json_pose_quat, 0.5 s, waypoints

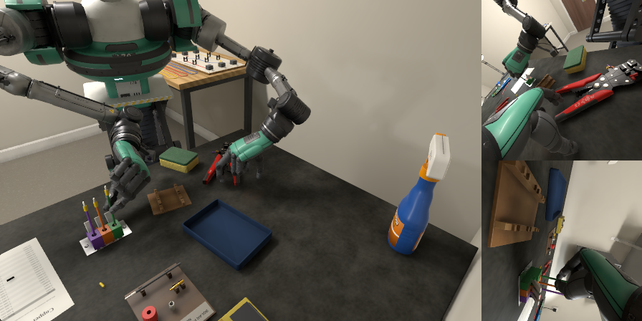R 568 -112 76, 56 -70 -43, 81 57 12, 0, tips 15 38 124, 16 53 126, 6 44 65, -10 42 58, -22 41 53. L 513 197 18, -1 -8 -100, 27 96 -8, 84, tips 15 3 124, 24 -96 125, 6 -96 125, -10 -40 66, -21 -39 60. Base. Camera 1059 -67 457, -76 36 -54, 43 90 0
{"right": {"position": [0.568, -0.112, 0.076], "rotation": [0.493, 0.417, 0.737, -0.199], "gripper": 0.000, "thumb": [0.015, 0.038, 0.124], "index": [0.016, 0.053, 0.126], "middle": [0.006, 0.044, 0.065], "ring": [-0.010, 0.042, 0.058], "little": [-0.022, 0.041, 0.053]}, "left": {"position": [0.513, 0.197, 0.018], "rotation": [0.001, 0.137, 0.990, -0.043], "gripper": 0.084, "thumb": [0.015, 0.003, 0.124], "index": [0.024, -0.096, 0.125], "middle": [0.006, -0.096, 0.125], "ring": [-0.010, -0.040, 0.066], "little": [-0.021, -0.039, 0.060]}, "base": [0.000, 0.000, 0.000]}

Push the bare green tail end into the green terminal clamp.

{"right": {"position": [0.568, -0.113, 0.068], "rotation": [0.492, 0.418, 0.738, -0.199], "thumb": [0.017, 0.045, 0.122], "index": [0.017, 0.047, 0.124], "little": [-0.021, 0.040, 0.053]}, "left": {"position": [0.513, 0.196, 0.017], "rotation": [0.001, 0.137, 0.990, -0.044], "gripper": 0.083, "thumb": [0.016, 0.002, 0.125], "ring": [-0.010, -0.041, 0.066], "little": [-0.021, -0.039, 0.059]}}
